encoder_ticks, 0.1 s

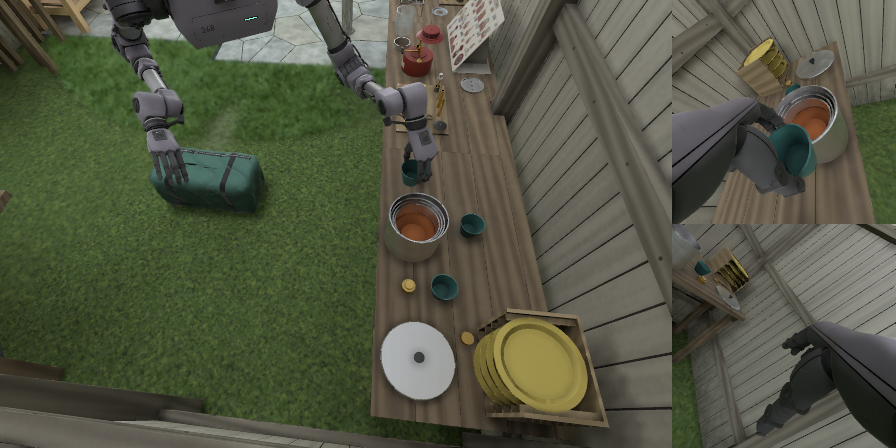R joints -55 14 138 -24 -18 16, 284 -303 1094, 52 -19 -83, 84 26 47, 96, tips 15 -12 123, 26 105 124, 5 106 125, -16 106 122, -40 102 103. L joints 10 22 101 20 -74 5, 534 386 1047, 0 0 -100, -100 -1 0, 73, tips 15 -4 125, 25 -92 126, 5 -92 125, -12 -42 56, -28 -39 51. Torso joints 642. Base. Camera 1066 -109 1867, -47 19 -86, 41 91 -2
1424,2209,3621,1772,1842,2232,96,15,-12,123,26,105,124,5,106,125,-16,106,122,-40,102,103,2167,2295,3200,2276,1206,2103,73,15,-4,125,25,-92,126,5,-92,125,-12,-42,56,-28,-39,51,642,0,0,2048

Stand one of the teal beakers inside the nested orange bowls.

1423,2211,3621,1772,1842,2233,96,15,-12,123,26,105,124,5,106,125,-16,106,122,-40,102,103,2272,2231,3095,2227,1199,2061,58,15,-16,125,25,-86,127,5,-86,125,-11,-41,56,-27,-39,51,642,0,0,2048
